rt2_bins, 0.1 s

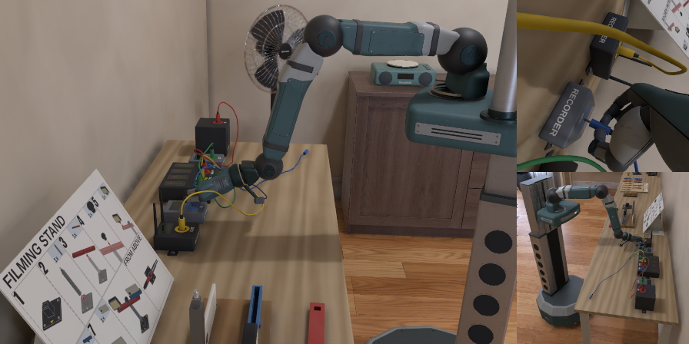R 673 293 63, 88 -18 -43, 22 98 3, 1, tips 19 35 106, 19 56 107, 7 45 62. Base. Camera -105 1453 698, 41 -83 -38, -90 -44 1

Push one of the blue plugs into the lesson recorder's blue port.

0 129 128 127 128 128 128 255 128 128 128 128 128 128 128 128 128 128 128 128
